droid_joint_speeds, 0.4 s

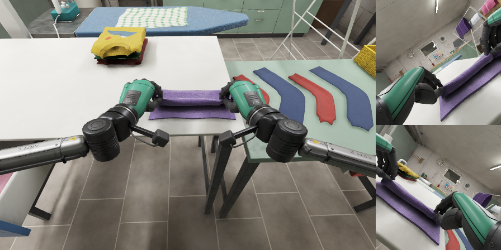R joints 52 62 -69 130 -15 -50 86, 524 -107 936, 62 21 -76, 74 16 65, 0, tips 13 48 121, 21 59 126, 3 59 126, -13 52 122, -28 54 109. L joints 64 58 -82 129 -15 -56 90, 527 87 938, 63 -19 -76, -74 16 -65, 0, tips 20 -48 121, 21 -61 127, 4 -50 123, -13 -51 122, -27 -53 109. Torso joints 236. Base. Head 0 42. Camera 141 0 1283, 65 0 -76, 0 -100 0

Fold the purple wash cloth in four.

[0.12, 0.01, -0.01, 0.04, 0.41, -0.08, -0.21, 0.73, -0.003, -0.076, 0.019, 0.002, 0.046, 0.010, 0.001, 0.032, 0.005, 0.000, 0.022, 0.000, 0.000, 0.021, 0.000, 0.09, 0.00, 0.01, 0.04, 0.38, -0.05, -0.18, 0.72, -0.009, 0.078, 0.020, 0.001, -0.045, 0.009, 0.000, -0.038, 0.006, 0.000, -0.023, 0.000, 0.000, -0.024, 0.000, 0.000, 0.000, 0.000, 0.000, 0.00, 0.00]
